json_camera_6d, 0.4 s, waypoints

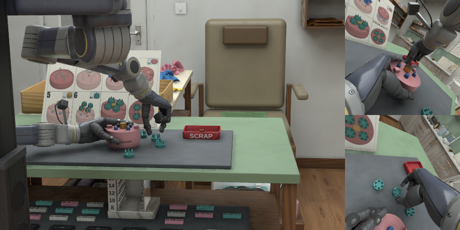R -53 46 1819, 2 98 21, 80 -14 59, 18, tips 15 24 124, 16 70 125, 6 44 74, -10 40 66, -21 39 60. L -151 58 1753, 94 28 -17, -27 40 -88, 96, tips 16 9 123, 23 -107 124, 5 -103 126, -12 -102 123, -28 -97 106. Base. Camera 485, -1 -98 -22
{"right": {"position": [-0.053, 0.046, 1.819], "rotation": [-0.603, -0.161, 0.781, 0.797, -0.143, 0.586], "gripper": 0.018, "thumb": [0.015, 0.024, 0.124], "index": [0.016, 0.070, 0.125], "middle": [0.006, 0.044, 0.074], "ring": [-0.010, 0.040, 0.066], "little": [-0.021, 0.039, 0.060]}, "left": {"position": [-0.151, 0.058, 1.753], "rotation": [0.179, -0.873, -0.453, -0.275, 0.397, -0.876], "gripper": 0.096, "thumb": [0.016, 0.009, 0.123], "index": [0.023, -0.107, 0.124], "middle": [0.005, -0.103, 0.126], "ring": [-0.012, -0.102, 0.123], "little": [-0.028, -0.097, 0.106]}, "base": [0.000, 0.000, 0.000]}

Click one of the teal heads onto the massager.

{"right": {"position": [-0.053, 0.060, 1.822], "rotation": [-0.597, -0.163, 0.786, 0.802, -0.142, 0.580], "gripper": 0.018, "thumb": [0.015, 0.024, 0.124], "index": [0.015, 0.070, 0.125], "middle": [0.006, 0.044, 0.075], "ring": [-0.010, 0.040, 0.066], "little": [-0.022, 0.039, 0.059]}, "left": {"position": [-0.151, 0.061, 1.755], "rotation": [0.188, -0.876, -0.445, -0.278, 0.387, -0.879], "gripper": 0.084, "thumb": [0.011, -0.002, 0.124], "index": [0.018, -0.099, 0.126], "middle": [0.005, -0.089, 0.126], "ring": [-0.011, -0.097, 0.124], "little": [-0.028, -0.099, 0.105]}, "base": [0.000, 0.000, 0.000]}
